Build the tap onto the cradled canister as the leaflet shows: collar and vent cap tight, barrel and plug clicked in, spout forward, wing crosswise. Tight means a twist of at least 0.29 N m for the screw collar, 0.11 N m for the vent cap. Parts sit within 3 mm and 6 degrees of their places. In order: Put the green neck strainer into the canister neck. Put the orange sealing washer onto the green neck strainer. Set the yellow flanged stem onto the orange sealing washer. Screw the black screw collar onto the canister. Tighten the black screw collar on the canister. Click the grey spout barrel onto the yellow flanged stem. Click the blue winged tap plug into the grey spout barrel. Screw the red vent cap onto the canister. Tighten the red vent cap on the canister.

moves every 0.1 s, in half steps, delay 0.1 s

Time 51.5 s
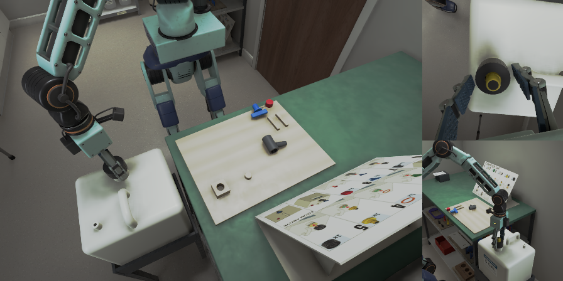C554 R423635328500600500571500429074e464513386

hold
hold
R499500502
R499500502500500500460
R499500502500500500460
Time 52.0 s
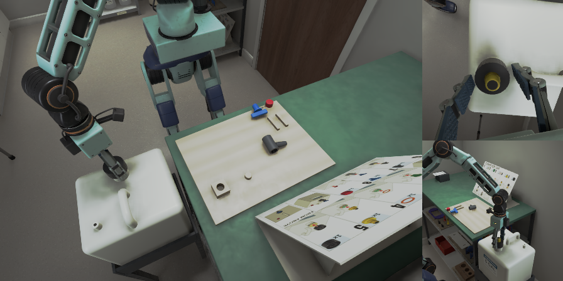C554 R423635328500600500570500429074e464513386

R500500500500500500460
R500500500500500500460
R500500500500500500490
R500500500500500500490
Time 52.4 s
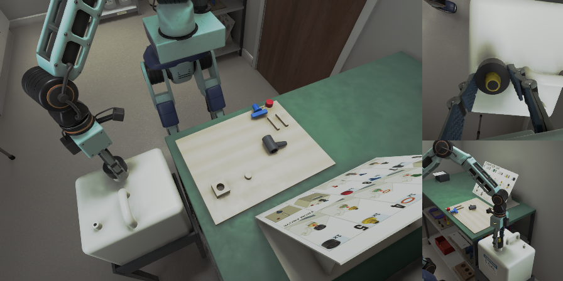C554 R423635328500600500570500429057e464513386

R500500500500506500490
R500500500500544500500
R500500500500584500500
R500500500500600500500
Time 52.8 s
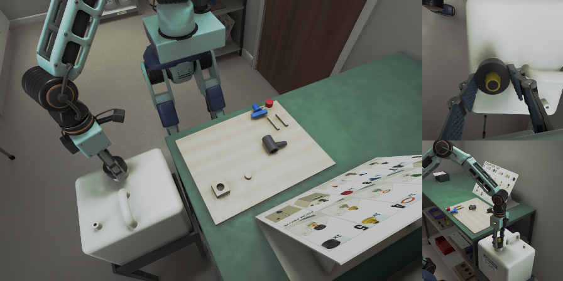C554 R423635328500600500560500420056e465514386

R500500500502602501500
R500500500502604501500
R500502500500602500500
R500502500500602500500
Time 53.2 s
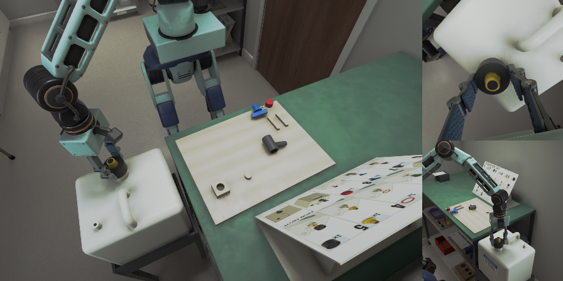C554 R423635329500600500486500401056e472517384

R501502498503602499500
R501502498503602499500
R501502498501604498500
R501502498501604498500
